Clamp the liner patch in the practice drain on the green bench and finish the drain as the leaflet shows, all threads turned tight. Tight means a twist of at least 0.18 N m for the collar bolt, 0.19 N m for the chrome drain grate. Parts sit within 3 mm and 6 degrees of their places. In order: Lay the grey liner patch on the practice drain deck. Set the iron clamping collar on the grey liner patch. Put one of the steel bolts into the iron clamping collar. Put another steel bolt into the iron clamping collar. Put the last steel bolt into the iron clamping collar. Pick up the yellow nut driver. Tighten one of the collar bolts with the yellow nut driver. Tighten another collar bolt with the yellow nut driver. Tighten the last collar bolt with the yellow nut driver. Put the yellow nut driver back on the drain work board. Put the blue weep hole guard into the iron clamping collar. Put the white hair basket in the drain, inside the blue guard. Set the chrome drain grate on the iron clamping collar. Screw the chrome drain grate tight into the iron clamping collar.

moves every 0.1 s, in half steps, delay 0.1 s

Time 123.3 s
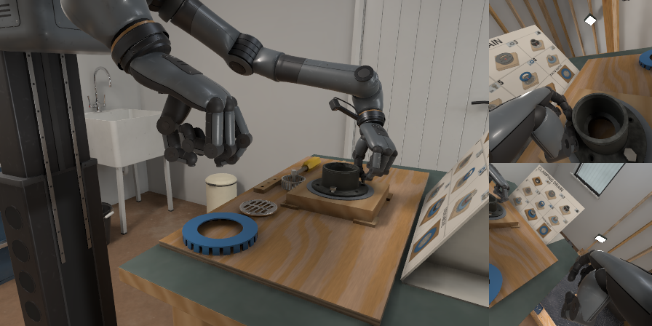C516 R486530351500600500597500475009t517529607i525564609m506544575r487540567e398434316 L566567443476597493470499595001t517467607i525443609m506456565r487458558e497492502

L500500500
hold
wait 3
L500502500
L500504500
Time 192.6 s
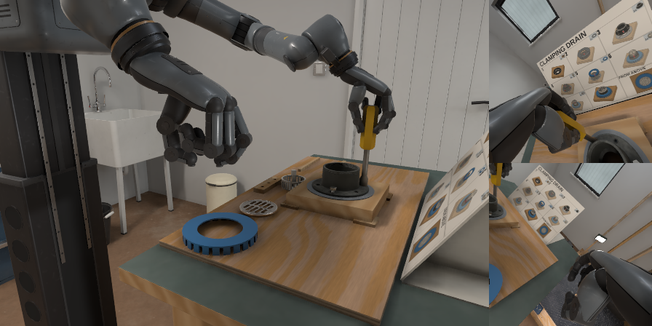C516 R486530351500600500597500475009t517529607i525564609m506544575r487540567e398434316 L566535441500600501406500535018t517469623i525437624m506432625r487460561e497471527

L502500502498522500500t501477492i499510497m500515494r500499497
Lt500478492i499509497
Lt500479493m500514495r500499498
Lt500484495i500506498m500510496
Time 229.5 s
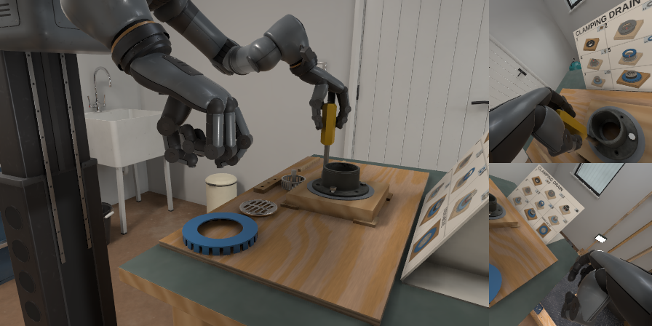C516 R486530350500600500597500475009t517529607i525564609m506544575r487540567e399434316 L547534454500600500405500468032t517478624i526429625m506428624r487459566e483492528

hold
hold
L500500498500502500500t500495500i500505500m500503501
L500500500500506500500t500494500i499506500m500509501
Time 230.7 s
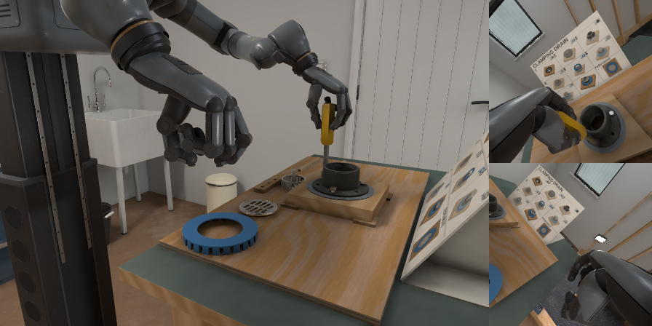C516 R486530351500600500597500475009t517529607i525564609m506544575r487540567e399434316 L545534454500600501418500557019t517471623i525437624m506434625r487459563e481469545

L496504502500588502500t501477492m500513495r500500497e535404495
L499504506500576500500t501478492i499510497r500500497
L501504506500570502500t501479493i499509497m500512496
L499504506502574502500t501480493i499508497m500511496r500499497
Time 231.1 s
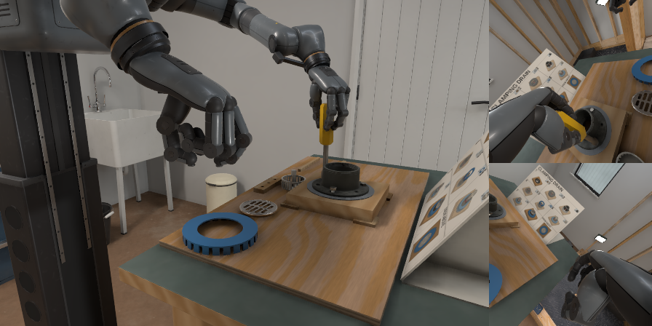C516 R486530351500600500597500475009t517529607i525564609m506544575r487540567e399434316 L545534454501600501459500591019t517471623i525437625m506434624r487459560e486456544

L498502504500582502500t501480494
L498502504500588502500t501481494
L500502502500596502500t501480494r500499499e543538444
L502500502502606502500
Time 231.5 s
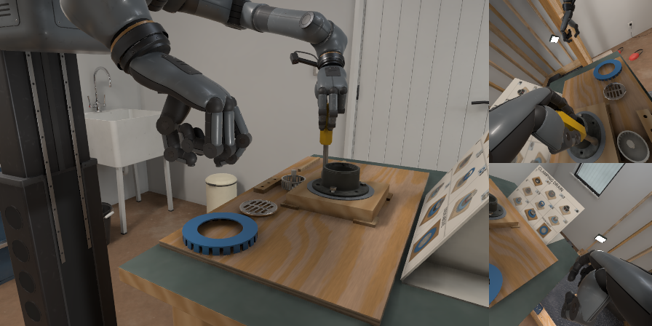C516 R486530351500600500597500475009t517529607i525564609m506544575r487540567e399434316 L545534456501600500524500597019t517471623i525437624m506434625r487458557e494462534

L504500502502608500500
L504500502502610500500
L504500502504610500500
L504500500504598500500e535500421
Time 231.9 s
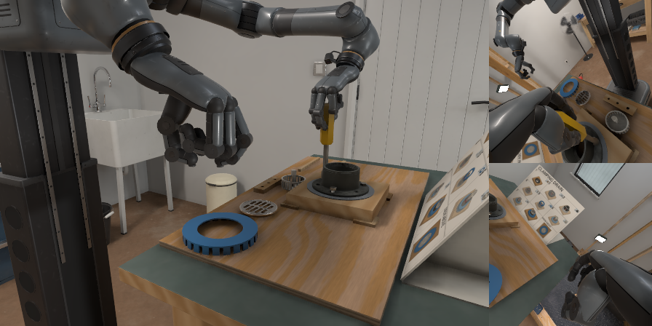C516 R486530351500600500597500475009t517529607i525564609m506544575r487540567e399434316 L546535456501600499586500551019t517472623i525437624m506434625r486458556e504468517

L502500500504558500500t500479493
hold
L500500502502504500500t500482494i500507498m500510496r500499500
Lt501484496i500506499m500510497
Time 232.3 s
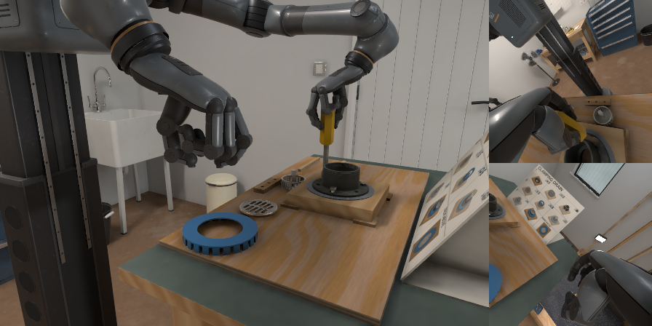C516 R486530350500600500597500475009t517529607i525564609m506544575r487540567e398434316 L546535456500600500598500518019t516471623i525437624m506433625r486458556e507467511

Lt501485496
Lt501490497i500504499m500507498
L500500500500498500500t500497499i500501499m500502499
L500500500500494500500t500501500i500499500m500499500
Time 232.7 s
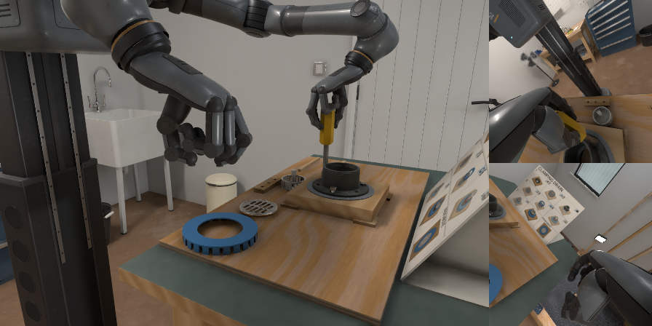C516 R486530351500600500597500475009t517529607i525564609m506544575r487540567e399434316 L547534456500600500599500517020t516472623i525437625m506433625r486457556e507467511

L500500502500490500500i500498500m500498500
L498500502500484500500t500501500i500498500m500498500
L498500500500472500500t500502500i500497500m500498500
L496500498500454500500t500505500i501494500m500496500r500501502
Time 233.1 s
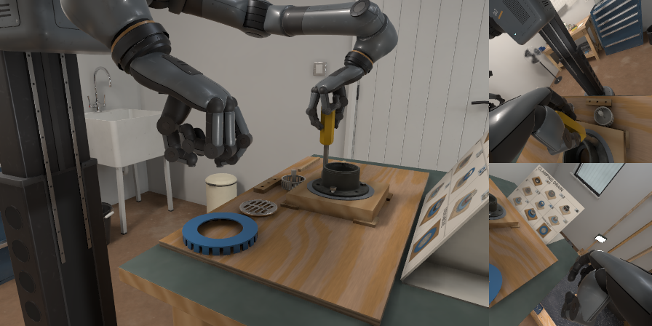C516 R486530351500600500597500475009t517529607i525564609m506544575r487540567e399434316 L547535456500600500597500524024t516474623i525435624m506431625r486457556e506467512

L496500498498422500500t501504500r500501505
L494500499498396500500m500499499r500501505
L494500499498384500500i500498500r500501505e449470594
L496498498498386500500m500501500r500501505
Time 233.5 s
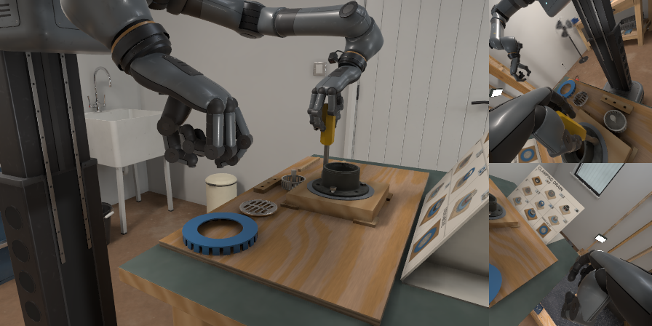C516 R486530351500600500597500475009t517529607i525564609m506544575r487540567e399434316 L546535456500600501563499578033t517478623i526429624m506428625r487458561e498464529

L496498496498394500500r500501504
L499500494498404500500r500501503
L501502494498412500500
L500500496498422498500
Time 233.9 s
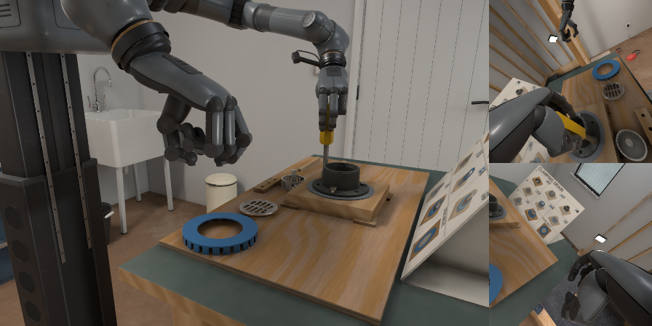C516 R486530351500600500597500475009t517529607i525564609m506544575r487540567e399434316 L546534456500600501500499600033t517478623i526429625m506428625r487459566e491458539

L500500498498428498500e476494522
L498500496496430498500e470534521
L500500496496422498500e460586516
L504498498498412498500e459610504
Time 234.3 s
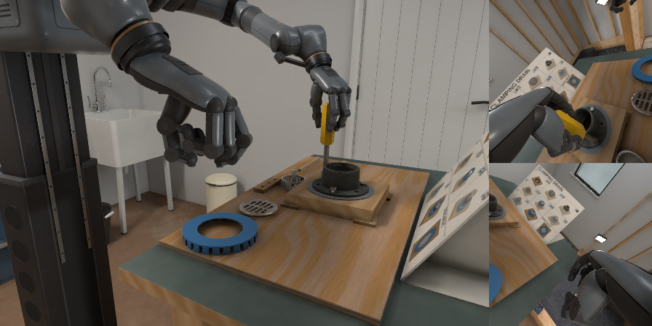C516 R486530351500600500597500475009t517529607i525564609m506544575r487540567e398434316 L545535454499600500443499582033t517478623i526428625m506428625r487460566e483463545

L506498501500402498500
L506498499500390498500
L506498499498384498500
L506498499498382498500
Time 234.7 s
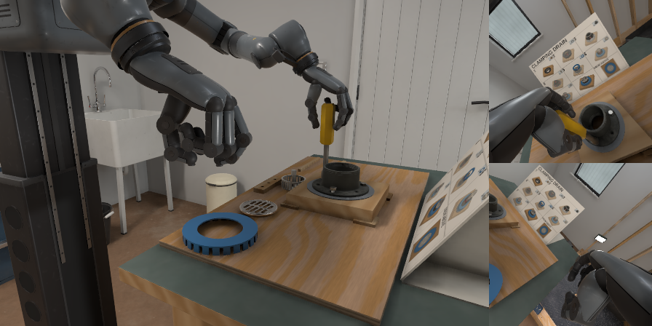C516 R486530351500600500597500475009t517529607i525564609m506544575r487540567e398434316 L546534454499600500405499531033t517478623i526428625m506428625r487460566e480479541

L502498498500408500500
L498498498502454500500
hold
L500500502502498500500
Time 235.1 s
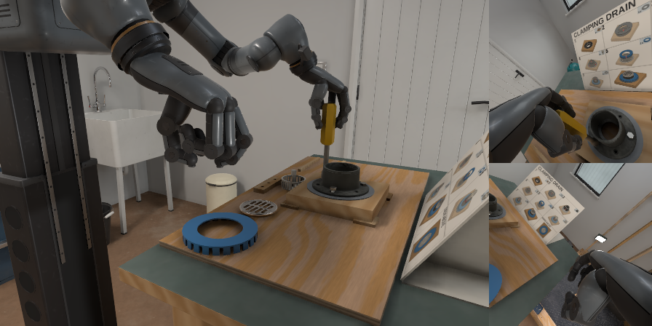C516 R486530350500600500597500475009t517529607i525564609m506544575r487540567e398434316 L547534454500600499405500469033t517478623i526428625m506428625r487460566e482494527

L500500502
hold
Lt500498500i500502500m500503500
L500500498502502500500t500495500i500504500m500506500
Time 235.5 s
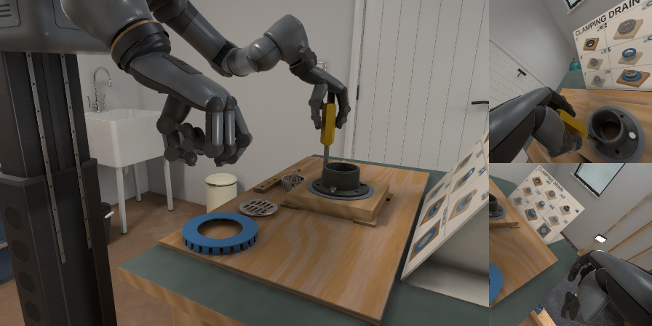C516 R486530351500600500597500475009t517529607i525564609m506544575r487540567e399434316 L547534454500600500405500469033t517478623i526428625m506429625r487460566e483494527

L500500500500506500500i500504500
L500500502500514500500t500496500i500504500m500506500
L498500502500526500500t500501500i500504500m500501499
L498500500500556500500i500505500e489456551
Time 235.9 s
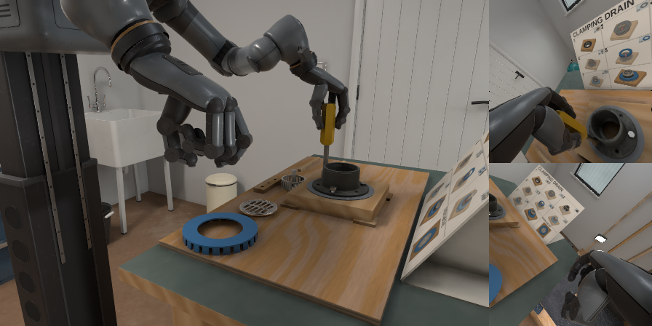C516 R486530351500600500597500475009t517529607i525564609m506544575r487540567e398434316 L547534454500600500403500476025t517475624i525433625m506434625r487460566e482492530

L496502500500588500500t500495499i500501500m500504499
L496500502502604500500t501482495i500506498m500510497r500500498
L494502501502606500500t502471490i499511495m500515494r500500497e495408558
L494502501500604500500t503467488i499514495m500518493
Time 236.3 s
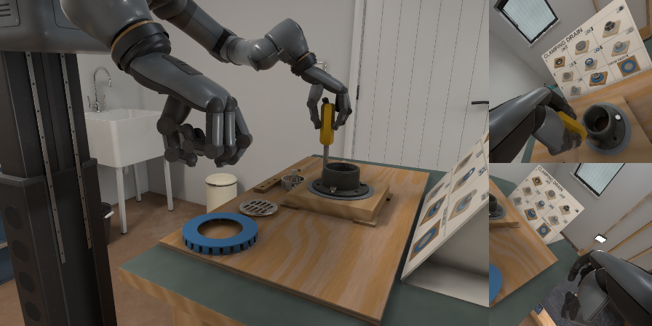C516 R486530351500600500597500475009t517529607i525564609m506544575r487540567e399434316 L546535454500600501408499538021t518473623i525436624m506434625r487460565e480476543

L494502499500600502500t503469488m500518492r500500497e525400516
L496504500500590502500r500500497e536400497
L500504504500578502500i499512496m500518493
L499502508500572502500t502472489m500517493r500500497
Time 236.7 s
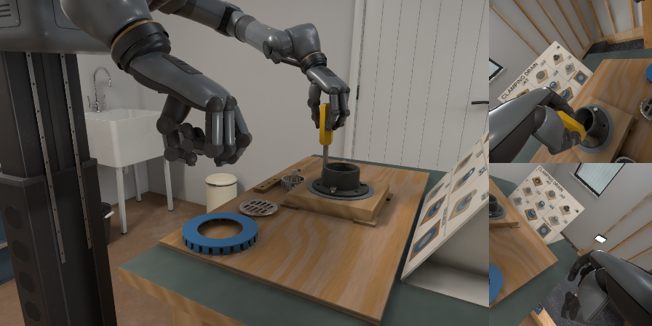C516 R486530351500600500597500475009t517529607i525564609m506544575r487540567e399434316 L545534454501600501453499588019t517472623i525437624m506434624r487460561e486457544

L497502506500576502500t502474490i499511496
L498502504500584502500t502475491i499510497m500516494r500499497
L500502504500592502500t502477492i499509497m500515494
L502500504500600502500r500499498e546538440
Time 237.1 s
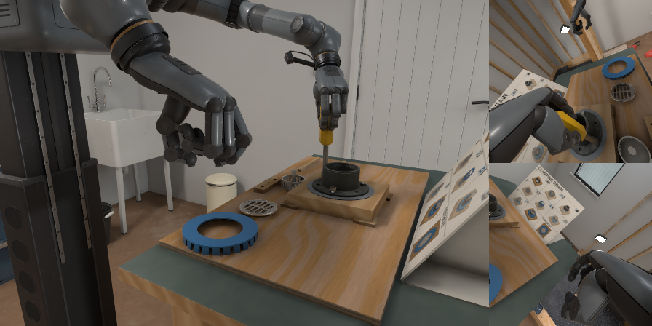C516 R486530351500600500597500475009t517529607i525564609m506544575r487540567e399434316 L545534456501600500509500600019t517472623i525437624m506434625r487459558e492461537

L502500502502606500500r500499499
L504500502502608500500t501478493m500514495r500499499
L504500502504608500500i499508497r500499499
L506500503504608500500e544510410
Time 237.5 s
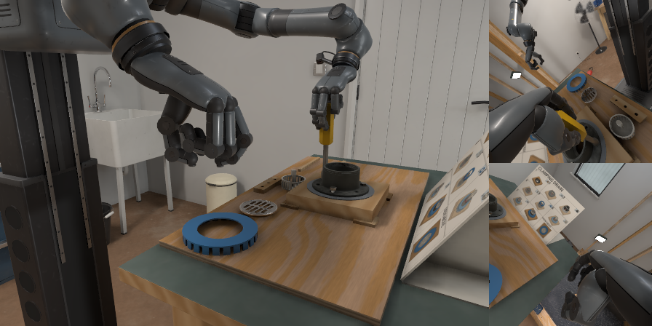C516 R486530351500600500597500475009t517529607i525564609m506544575r487540567e399434316 L546534456501600499575500566020t517472623i525437624m506434625r487458557e502468521

L506500503504596500500
L504500502504556500500
hold
L500500504
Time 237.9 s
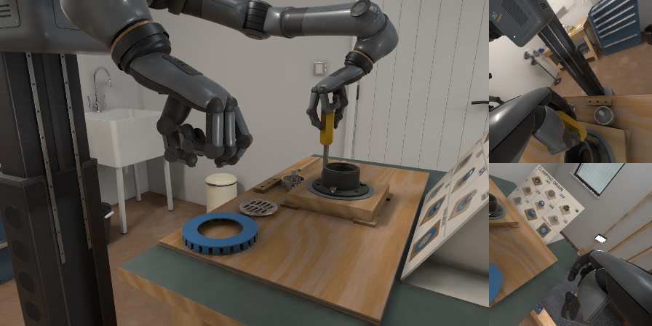C516 R486530350500600500597500475009t517529607i525564609m506544575r487540567e398434316 L547535456500600500598500517020t517472623i525437624m506434625r486457556e507468511

hold
hold
Lt502479494
L500500498500496500500t501491498i500503499m500506498
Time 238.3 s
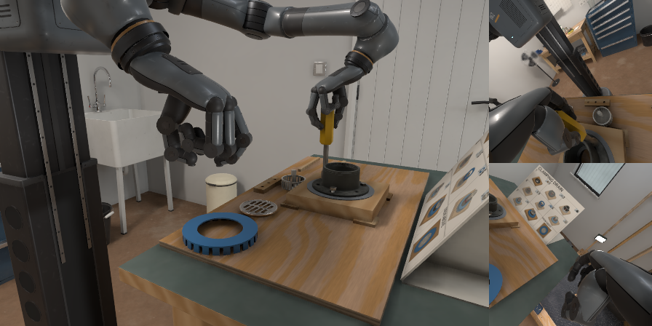C516 R486530351500600500597500475009t517529607i525564609m506544575r487540567e398434316 L547535456500600500598500518020t517472623i525437624m506434625r486457556e507468511

L498500500500492500500t500501500i500499500m500499500
L498500502500486500500
L498500502500472500500t500501500i500498500m500498500
L498500500500456500500t500502500i500498500m500498500
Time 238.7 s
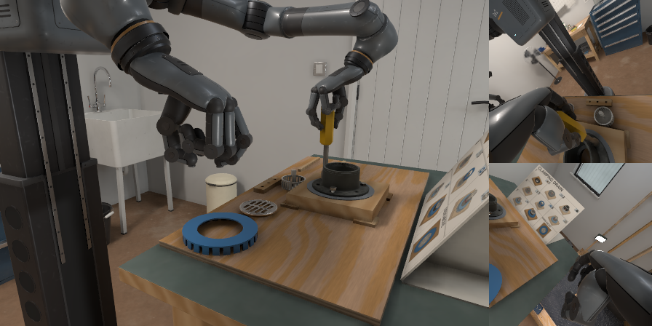C516 R486530351500600500597500475009t517529607i525564609m506544575r487540567e398434316 L546535456500600500597500526023t516474623i525436624m506432625r486457556e506468513

L496500500500430500500t500503500i500496500m500496500
L496500498498406500500t500504500i500495501r500502504e465482577
L496500498498394500500r500501505
L496498498498390500500i500497500m500500499r500501505
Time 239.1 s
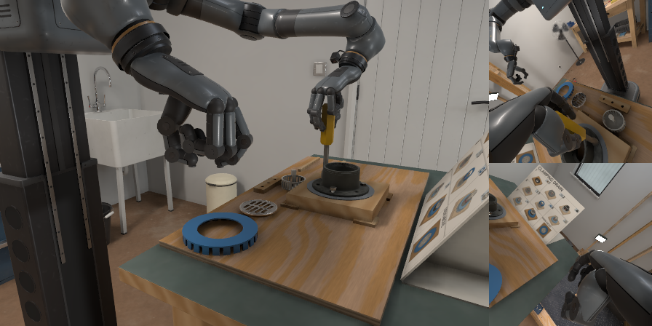C516 R486530351500600500597500475009t517529607i525564609m506544575r487540567e398434316 L546535456500600501568499574031t516477623i526431624m506428625r487459558e499465527

L496498498498390500500i500498500r500501506
L498500496498394500500r500501505
L500500496498406500500r500501504
L500500496498420498500r500500502
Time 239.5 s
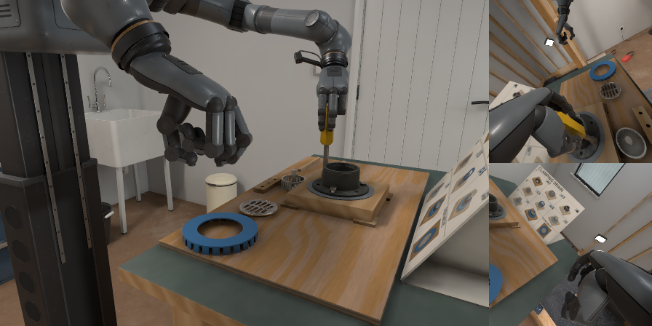C516 R486530351500600500597500475009t517529607i525564609m506544575r487540567e399434316 L546535456500600501496499600033t516478623i526429624m506429624r487460565e489458541

L500500496498428498500
L500500496498430498500
L500500496498430498500
L500500496498428498500e479546510
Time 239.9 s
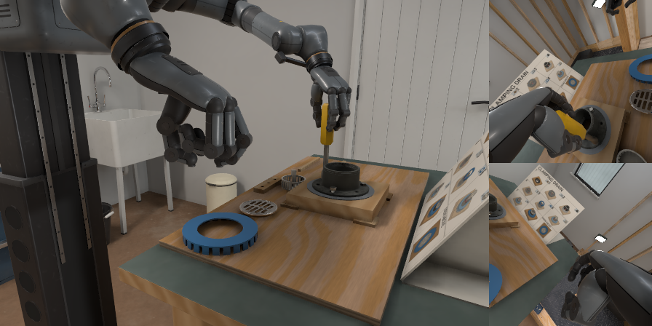C516 R486530351500600500597500475009t517529607i525564609m506544575r487540567e398434316 L546534455500600501446499584033t516478623i526429624m506429624r487460566e485457545

L502500498498416500500
L504498498498402500500
L504498498498392498500
L504498498498390498500
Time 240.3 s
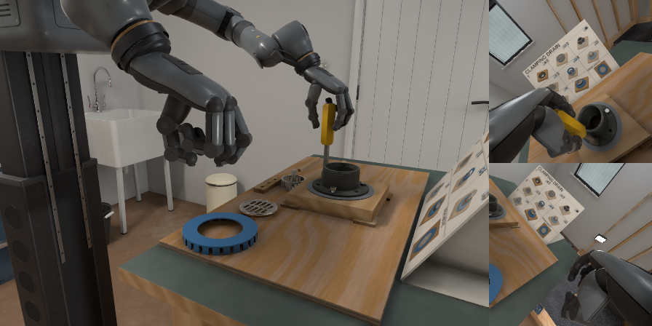C516 R486530351500600500597500475009t517529607i525564609m506544575r487540567e399434316 L546535454499600500410499543033t516478623i526429624m506429624r487460566e483468543

L504498498500390500500
L504500498500394500500
L500500498502428500500e522548432
L498500498502470500500
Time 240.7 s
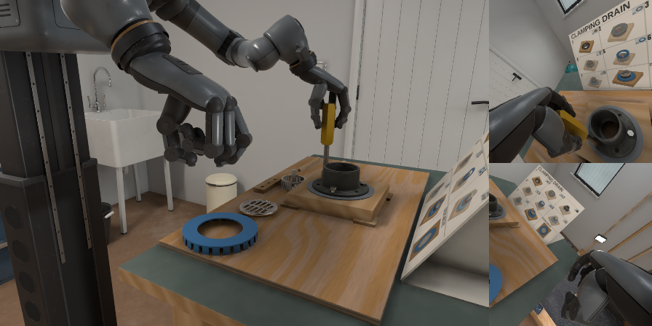C516 R486530351500600500597500475009t517529607i525564609m506544575r487540567e399434316 L547534454500600499406500466033t516478623i526429624m506429624r487460566e486487529

hold
hold
hold
hold
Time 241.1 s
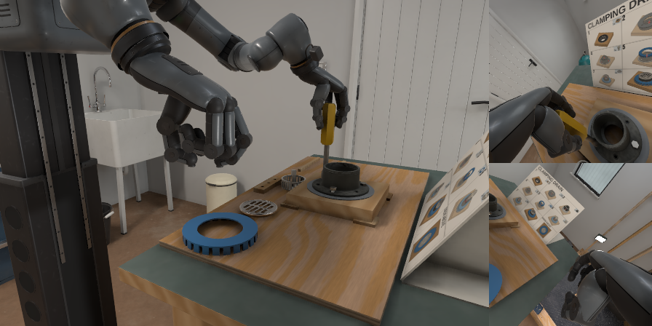C516 R486530351500600500597500475009t517529607i525564609m506544575r487540567e399434316 L547534454501600500412501453033t516478623i526429624m506429624r487460566e488489525

Lt500497500i500502500m500503500
L500500498502504502500t500491500i500504500m500504500
L498500500500514500500t500495500m500504500
L498500502500530500500t500496500i500504500m500504500
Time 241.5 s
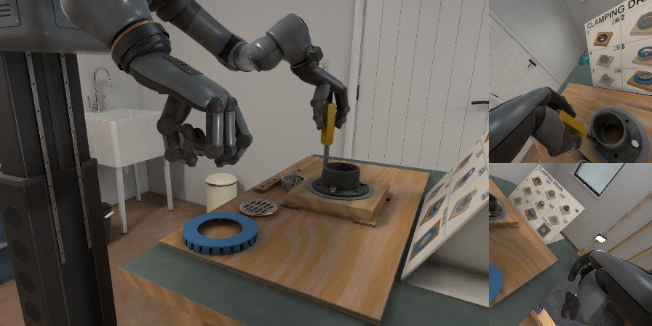C516 R486530351500600500597500475009t517529607i525564609m506544575r487540567e399434316 L547534454500600500411500454028t516475623i526431624m506431624r487460566e488489525

L498500502500562500500t500502500i500504500m500499500
L498502500500594500500i500504500m500499500e479428576
L496502500502610500500t500499500i500499500m500501500
L494500501502614500500t501486497i500504499m500508498r500500499
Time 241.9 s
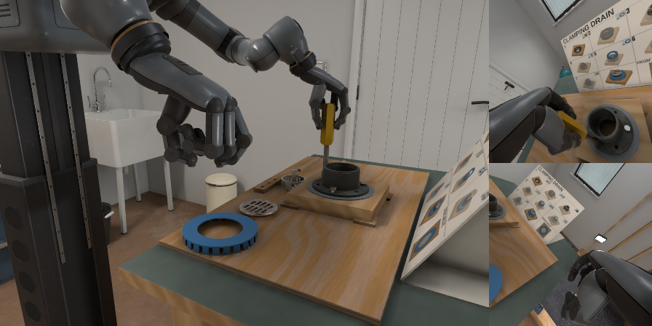C516 R486530351500600500597500475009t517529607i525564609m506544575r487540567e399434316 L546535454500600501400500506025t517475624i525435625m506431625r487460566e484476539

L494502501500612500500t502474491i499510496m500514495r500500497
L494502499500608502500t503467487i499515495m500518493e514392517
L496502500500594502500m500518493r500500497e531394495
L501500506498576502500m500519493r500500497e530420485
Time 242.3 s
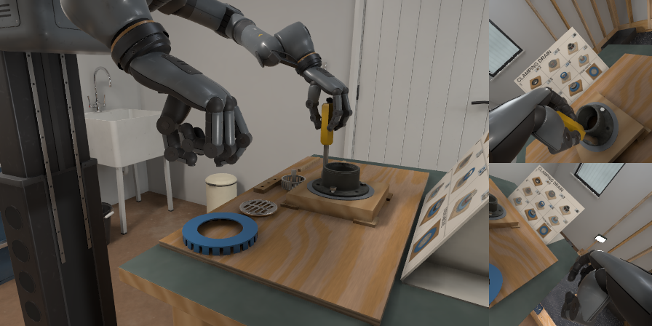C516 R486530351500600500597500475009t517529607i525564609m506544575r487540567e398434316 L545535454500600502435499576018t517470623i525438623m506432624r487460564e486455544

L499500506500566502500
L497500506500564500500t503472489i499511496m500518493r500500497
L498500504500570500500t502473490e524502478
L498500502500574502500t502475490i499510496m500517493r500500497
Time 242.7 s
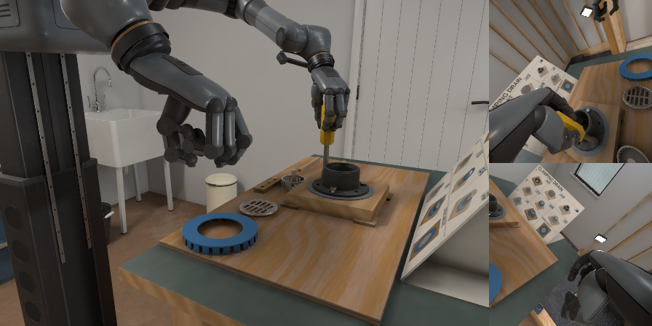C516 R486530351500600500597500475009t517529607i525564609m506544575r487540567e399434316 L545535455501600501479500598018t517470623i525438623m506432624r487460560e491450540

L500500502500582502500t502476491i499509497m500517494
L502498502500596502500m500516494r500499498
L502498502502608500500t502477492e548538432
L504498502502614500500r500499499
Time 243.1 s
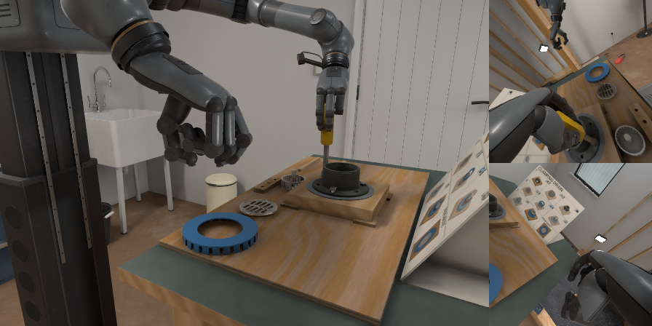C516 R486530351500600500597500475009t517529607i525564609m506544575r487540567e399434316 L545535456500600500532500595018t517470623i525438623m506432625r487459558e496456534

L506498503502614500500i499508497r500499499
L506498503502614500500t501478492r500499499
L504496500502596500500r500499499e531508425
L502496500502554500500
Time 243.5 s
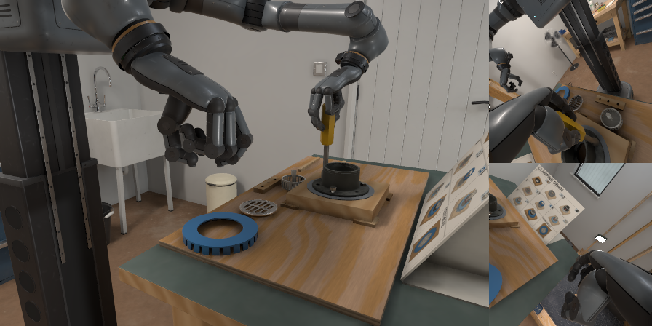C516 R486530351500600500597500475009t517529607i525564609m506544575r487540567e398434316 L546535456500600499595500531019t517470623i525438623m506432625r486458557e507463512

Lt501477491i499509497
L498498502502502498500
hold
hold
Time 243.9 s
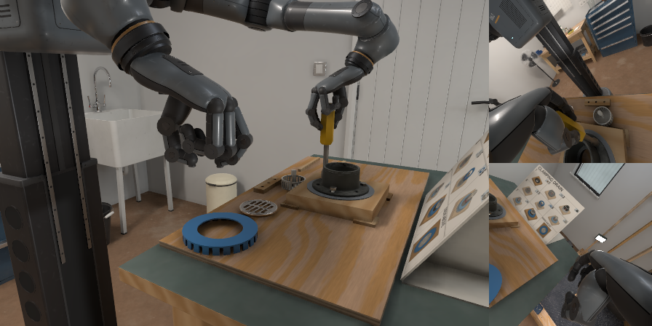C516 R486530351500600500597500475009t517529607i525564609m506544575r487540567e398434316 L546535456500600500599500517018t517470623i525438623m506431625r486457556e508463511

L500498500500498500500t501485496i500505499m500511497
L500498500500496500500t500497500i500501500m500502500
L500498500500492500500t500501500i500499500m500499500
L498498500500486500500t500501500i500498500m500499500
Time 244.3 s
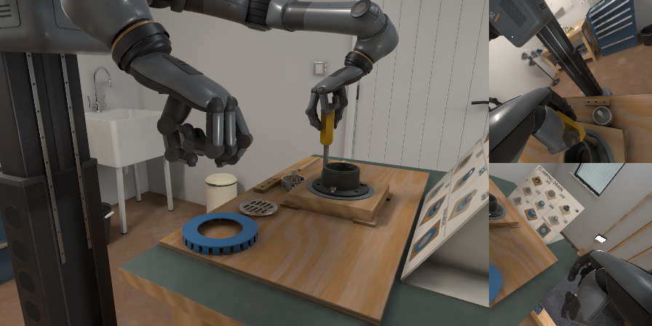C516 R486530351500600500597500475009t517529607i525564609m506544575r487540567e398434316 L547535456500600500598500519020t516471623i525437624m506431625r486457556e508463511

L498500500500472500500t500501499m500498499
L498500500498456500500t500502500i500497500m500498500
L496500500498428500500t500503500i500497500m500497500
L494500497498404500500m500499500e463480579
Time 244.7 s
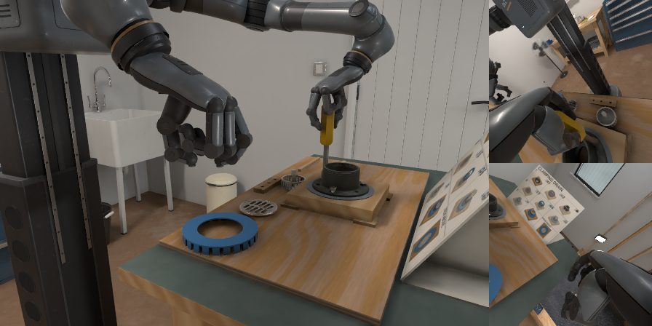C516 R486530351500600500597500475009t517529607i525564609m506544575r487540567e398434316 L546535456500600500590500544026t516474623i525434624m506428625r486457556e505462519

L494500497498392500500t500503500i500498500r500500501
L496500498498390500500r500501502
L496498498498394502500t500501500e451456570
L498500496498400500500i500498500r500501505
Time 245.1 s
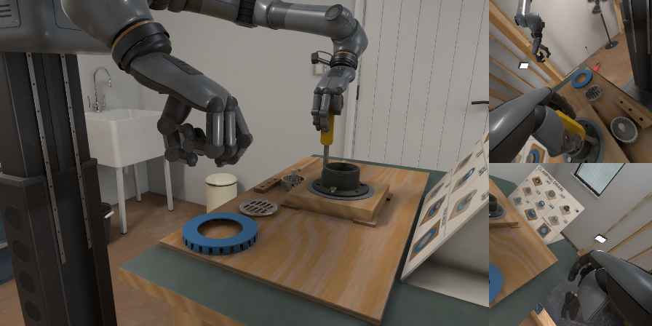C516 R486530351500600500597500475009t517529607i525564609m506544575r487540567e399434316 L546535456501600501541499591030t516476623i525432624m506427625r486458557e498458531

L500502496500414500500m500501500r500501505
L500502496498426500500i500498501r500501505
L500500498498436498500t500501501
L500500498498438498500
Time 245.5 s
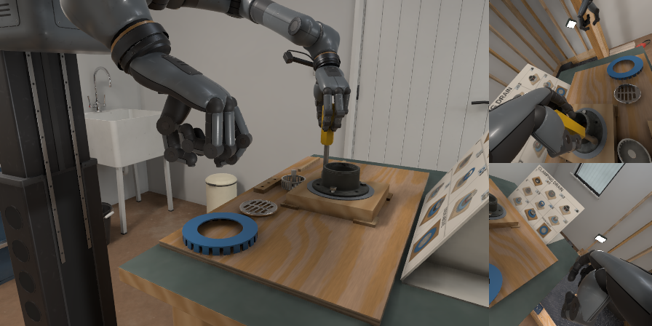C516 R486530351500600500597500475009t517529607i525564609m506544575r487540567e399434316 L546534455499600501478499597031t516477623i526430624m506428625r487459563e491449540

L500500498498438498500r500500501
L498500496498436498500t501500500
L500498496498434498500
L504498496498422500500
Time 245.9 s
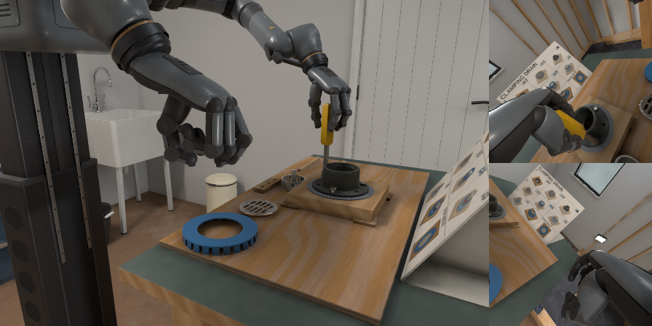C516 R486530351500600500597500475009t517529607i525564609m506544575r487540567e399434316 L545534455500600501433499574032t517478624i526430625m506428625r487459564e486453544

L504498496498404500500i500499500r500500501
L504498498498394498500
L504498498498390498500r500500502
L506498499498388500500
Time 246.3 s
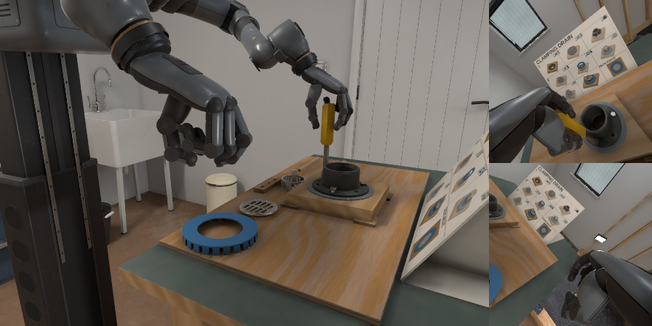C516 R486530351500600500597500475009t517529607i525564609m506544575r487540567e399434316 L546534454500600500401500513032t517478624i526429625m506428625r487459565e489468538

L504500498500390500500e536578417
L502500500502418500500
L498500500502460500500
L498500500
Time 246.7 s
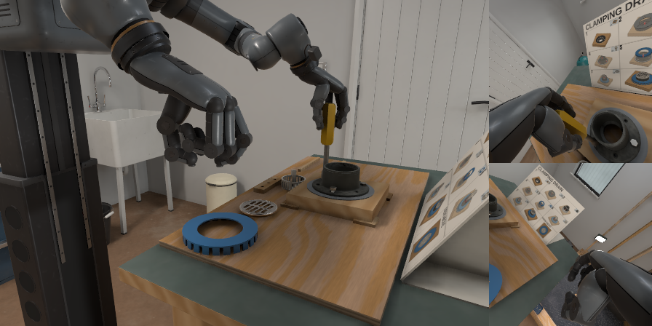C516 R486530350500600500597500475009t517529607i525564609m506544575r487540567e399433316 L547534454501600499414500449032t517478624i526429625m506428625r487459566e494480526

hold
hold
hold
L502500500502502500500t500496500i500504500m500504500
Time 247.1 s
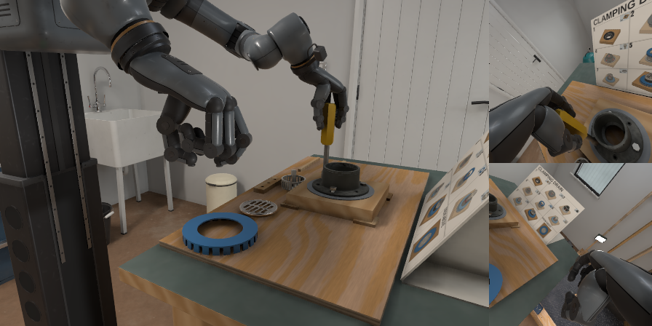C516 R486530351500600500597500475009t517529607i525564609m506544575r487540567e399433316 L547534454501600500415500447032t517478624i526429625m506428625r487459566e494480526

L502500500502506500500t500494500i499506500m500506500
L500500500500514500500
L498500500500528500500t500495500i499506500m500506500
L496500500500562500500t500494498i500504499m500504498
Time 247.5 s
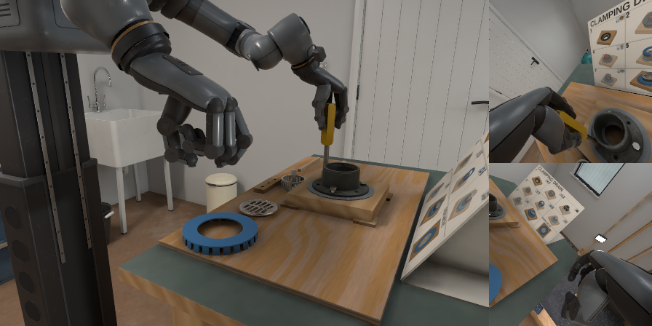C516 R486530351500600500597500475009t517529607i525564609m506544575r487540567e399434316 L547534454500600500412501452024t517474624i525433625m506433625r487459566e494479527

L496502498500596500500t501481494i499508497m500509496r500500498e473430572
L494502499502612500500t502471489i499512495m500513493r500500497
L492502499502616500500t502474490i499511496m500513494
L492502499500610502500t502472490i499513496m500516494r500500497
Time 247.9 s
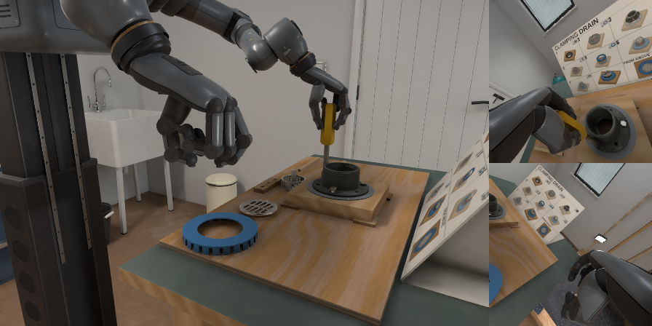C516 R486530351500600500597500475009t517529607i525564609m506544575r487540567e398434316 L546535454500600501401500511019t518471623i525436624m506434624r487459565e489467539

L494502501500602502500t502471489m500516494r500500497
L496502502500588500500t502472489i499513496e506430503
L498504504500572500500t502473490r500500497
L497504506500562502500t502474490i499511496m500515494
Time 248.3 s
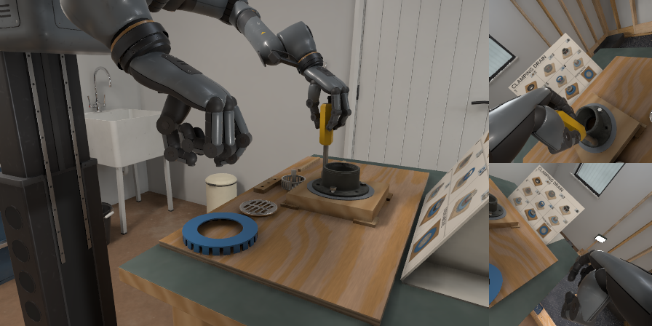C516 R486530351500600500597500475009t517529607i525564609m506544575r487540567e399434316 L545534454501600501434500575019t517471623i525437624m506434624r487459561e487452543

L495504506500560504500t502476492i499511497m500514495r500499497
L497504506502562502500t502477492i499510497
L498504504502564502500r500499498
L498504502500566502500t501478492m500513495r500499498
